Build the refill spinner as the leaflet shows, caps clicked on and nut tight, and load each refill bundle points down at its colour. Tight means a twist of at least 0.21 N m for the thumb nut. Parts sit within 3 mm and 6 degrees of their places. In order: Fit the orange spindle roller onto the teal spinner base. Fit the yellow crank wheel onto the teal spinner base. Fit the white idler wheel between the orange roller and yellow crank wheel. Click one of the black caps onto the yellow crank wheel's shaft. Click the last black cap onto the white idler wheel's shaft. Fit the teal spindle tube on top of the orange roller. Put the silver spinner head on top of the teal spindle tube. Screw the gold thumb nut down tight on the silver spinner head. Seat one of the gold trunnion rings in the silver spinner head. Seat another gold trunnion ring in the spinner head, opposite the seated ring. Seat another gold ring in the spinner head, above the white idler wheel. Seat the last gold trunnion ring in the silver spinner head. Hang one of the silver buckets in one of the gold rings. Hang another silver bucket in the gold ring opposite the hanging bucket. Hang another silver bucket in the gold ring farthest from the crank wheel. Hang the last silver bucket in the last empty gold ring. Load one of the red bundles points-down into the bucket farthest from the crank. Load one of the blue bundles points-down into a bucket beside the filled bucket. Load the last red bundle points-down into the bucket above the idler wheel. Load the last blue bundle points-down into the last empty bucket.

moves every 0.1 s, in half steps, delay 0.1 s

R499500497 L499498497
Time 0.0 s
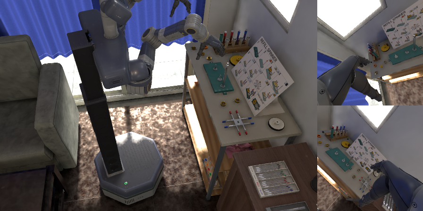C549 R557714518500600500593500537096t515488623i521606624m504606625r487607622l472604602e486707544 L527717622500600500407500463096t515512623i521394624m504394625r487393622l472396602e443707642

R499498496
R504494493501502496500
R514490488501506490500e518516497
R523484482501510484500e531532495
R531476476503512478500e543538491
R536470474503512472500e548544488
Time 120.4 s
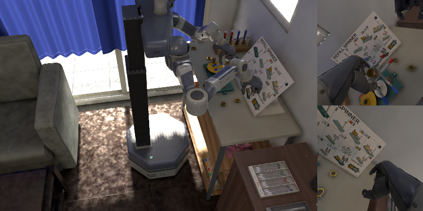C549 R615763501500600500599501515034t515513624i516580626m507544574r490541565l479539559e533714441 L594764563500600500401500511031t515481625i514414626m506456575r490460566l479461560e559761629

L467498491i501509500
L466500493i501514499
L470500503i501519499
L474500515i500521498
L488500525i499518498
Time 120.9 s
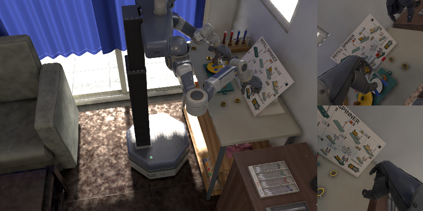C549 R615763501500600500599500515034t515513624i516580626m507544574r490541565l479539559e533714441 L587764560500600500401500512027t515481625i517422626m506456575r490460566l479461560e559761625

L503500530i499509498
L519500525i499498501
L524500518i499492502
L517500512i498486503
Li498481503
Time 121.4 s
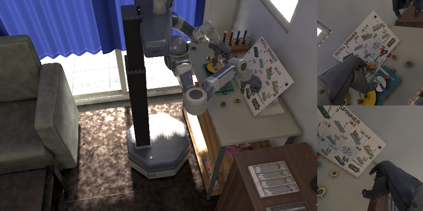C549 R614762501500600500599500515034t515513624i516580626m507544574r490541565l479539559e533714441 L589764567500600500401500511017t515481625i517441623m506456574r490460566l479461560e557762630

Li498478503
Li498476503
Li497473502
Li498471502
L518502497i498470501
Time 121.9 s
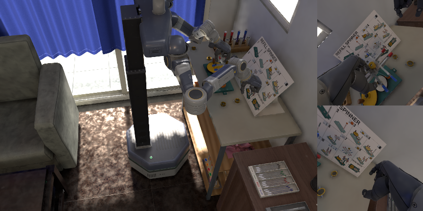C549 R614762502500600500599500515034t515513624i516580626m507544574r490541565l479539559e533714441 L589764568500600500401500511020t515481625i515437624m506456575r490460566l479461560e557762630

L528504497i499470501
L529504488i500476499
L516500488i501503500
L500496487i501516501
L488496486i501518501
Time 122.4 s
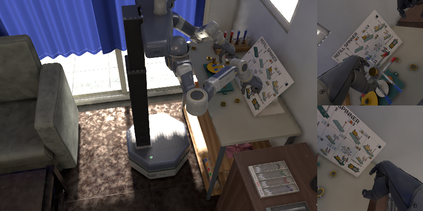C549 R615763501499600500599501515034t515513624i516580626m507544574r490541565l479539559e533714441 L595765566500600500401500511035t515481625i514407625m506456575r490460566l479461560e558761630

L480498483e508494488
L475500481i500507500
L468500483i501510499
L462500488i502515499
L464502501i502519499
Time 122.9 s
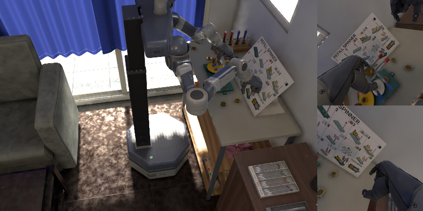C549 R615763501499600500599501515034t515513624i516580626m507544574r490541565l479539559e533714441 L590764561501600500401501511032t515481625i515412626m506456575r490460566l479461560e560761626

L470500514i500522498
L488500525i500516497
L504500527i499503499
L516502522i499494501
L524500518i499491502
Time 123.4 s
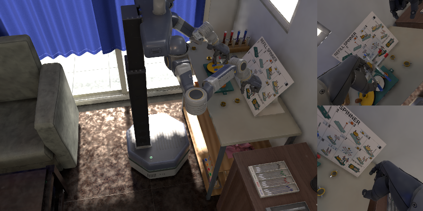C549 R614762502500600499599500515034t515513624i516580626m507544574r490541565l479539559e533714441 L587764565500600499401500511020t515481625i516436623m506456574r490460566l479461560e558762628

L528500517i498486503
L534502513i497480503
L534502505i497475504
L528504492i497471504
L514506475i498471503
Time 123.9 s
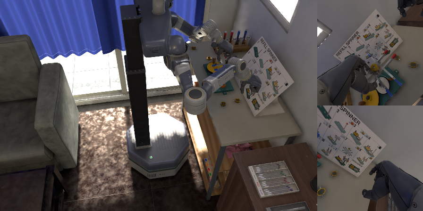C549 R614762502500600499599500515034t515513624i516580626m507544574r490541565l479539559e533714441 L593764569500600500401500511022t515481625i515431625m506456575r490460566l479461560e558762631

L496502473i500492500
L478496478i501507500
L469496484i501512500e505494485
L468498490e504496489
L467500491i501513499e501500490
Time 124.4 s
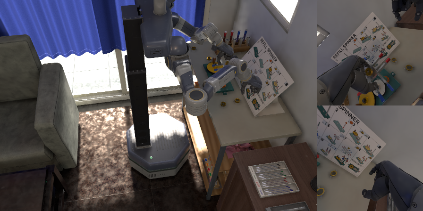C549 R615762501500600500599500515034t515513624i516580626m507544574r490541565l479539559e533714441 L591765562500600500401500511032t515481625i514413626m506456575r490460566l479461560e559761627

L468500500i501518499
L473500512i500521498
L486500525i499519498
L501500530i499509498
L515500526i499499500
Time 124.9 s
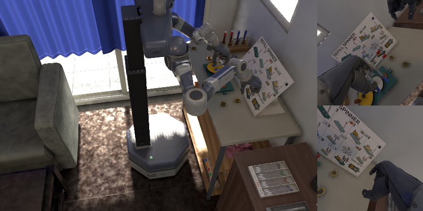C549 R614762501500600500599500515034t515513624i516580626m507544574r490541565l479539559e533714441 L586765563500600500401500511022t515481625i516433624m506456574r490460566l479461560e558762627

L525500521i499493501
L529500516i498488503
L532500510i498483504
L533502502i497477504
L526504490i497472504
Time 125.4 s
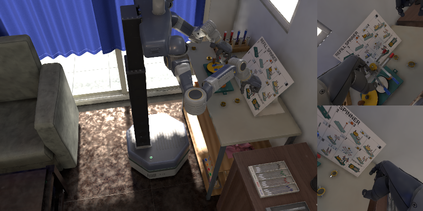C549 R614762502500600500599500515034t515513624i516580626m507544574r490541565l479539559e533714441 L591764568500600500401500511016t515481625i516443622m506456574r490460566l479461560e557762631

L512504476i498472503
L496502473
L480498477i501505500
L470496482i501511500
L468498490
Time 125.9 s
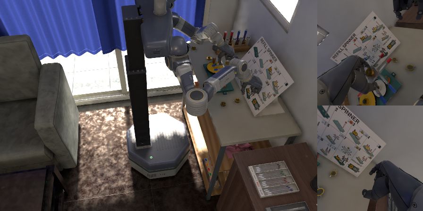C549 R615763501500600500599500515034t515513624i516580626m507544574r490541565l479539559e533714441 L592765562500600500401500511030t515481625i514416626m506456575r490460566l479461560e559761628

L466500493i501513499
L468500502i501518499e499500497
L473500512i500521498e498500506
L484498516i499517498
hold
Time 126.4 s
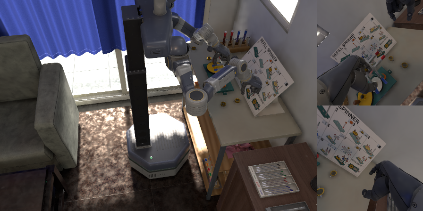C549 R614762501500600500599500515034t515513624i516580626m507544574r490541565l479539559e533714441 L586765561500600500401500512025t515481625i517427625m506456575r490460566l479461560e559762626

L501500504i499496501
Li499493501
hold
Li499493501
L500500506i499493501
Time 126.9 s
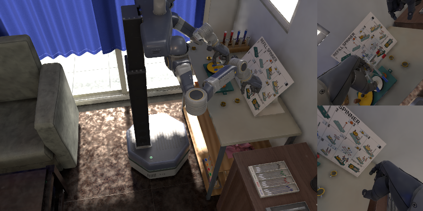C549 R614762501500600500599500515034t515513624i516580626m507544574r490541565l479539559e533714441 L586765562500600500401500511023t515481625i515430625m506456574r490460566l479461560e559762627

L505500516i499493501
L512500523
L522500528i498491500
L531502527i498487501
L538502520i497482502
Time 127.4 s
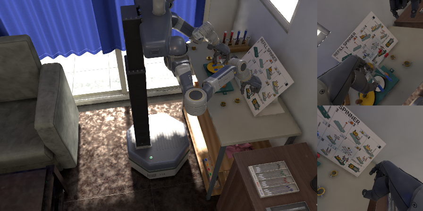C549 R614762501500600500599500515034t515513624i516580626m507544574r490541565l479539559e533714441 L587765565500600500401500512019t515481625i517439623m506456574r490460566l479461560e558762629

L539502510i496475503
L533504496i496471503
L521504481i497469502
L502502475i500493500
L493494483i502509500
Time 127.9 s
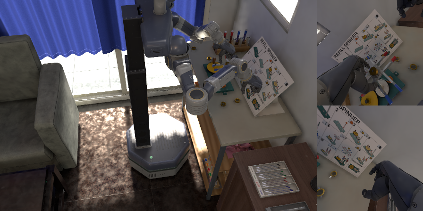C549 R615763501499600500599501515034t515513624i516580626m507544574r490541565l479539559e533714441 L595765566500600500401500511032t515481625i513412625m506456575r490460566l479461560e558762631

L502490501i502513500
L513484511i501510500
L515478500
L509478490
L502488492
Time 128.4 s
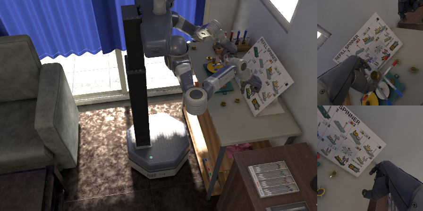C549 R615762502500600499599500515034t515513624i516580626m507544574r490541565l479539559e533714441 L597761564500600500401500511026t515481625i515425626m506456574r490460566l479461560e561759628

hold
L495498503
hold
hold
hold
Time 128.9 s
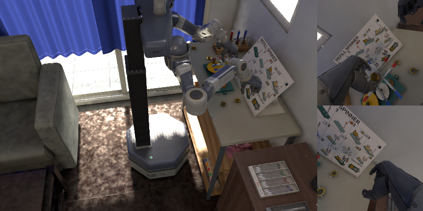C549 R614762501500600500599500515034t515513624i516580626m507544574r490541565l479539559e533714441 L597760563500600500401500511026t515481625i515425626m506456574r490460566l479461560e562758627

Lt500502500i500497500m500500502
Lt499510501i501488501m499500516
Lt500521501i504478501m499483538
Lt500526499i506476499m498450546
Lt500521497i505484498m501444533
Li505491497m501456511
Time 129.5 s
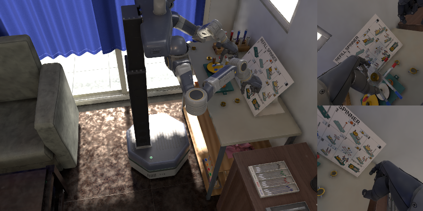C549 R614762501500600500599500515034t515513624i516580626m507544574r490541565l479539559e533714441 L597761563500600500401500511065t515501626i519403627m505439614r490460566l479461560e562758627

Li503496499m502479500
hold
hold
hold
hold
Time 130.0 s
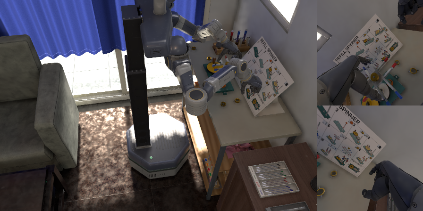C549 R615762501500600500599500515034t515513624i516580626m507544574r490541565l479539559e533714441 L597761563500600500401500511096t515512623i523395624m506394625r490460566l479461560e562758627

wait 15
L497498501500478500500t500492502i500503501m500504500e508490488
L497498501500458500500t500483502i500512501m500512500e526462492
L496498499500454500500m500512500e548412515
L497500501500454500500t500489500i500511500m500512500e553378525
L499500504500452500500t500491499i500510499m500512500e542374512
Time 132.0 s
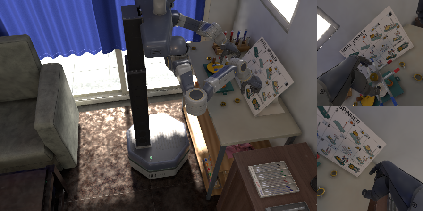C549 R614762501500600500599500515034t515513624i516580626m507544574r490541565l479539559e533714441 L597761563500600500402500482076t515496625i523406626m506405625r490460566l479461560e567748627

L499498504500452500500t500490500i500511500m500512500e530386493
L497498501500452500500t500489500i500511500m500512500e520398477
L497498501497452501500t500496500i500505500m500506500e512412470
L497496501498452499500t500498500i500505500m500505500e504428468
L499496502500456500500t500498500i500504500m500504500e501438465
